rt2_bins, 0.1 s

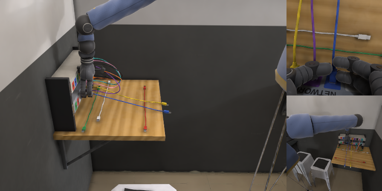R 877 -547 955, 7 -7 -100, -3 100 -7, 3, tips 0 -15 158, 15 6 159, -15 14 161. Base. Camera 593 595 1557, 0 -88 -47, -100 -1 1

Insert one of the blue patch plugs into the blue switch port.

0 132 128 127 128 125 126 255 128 128 128 128 128 128 128 128 128 128 128 128
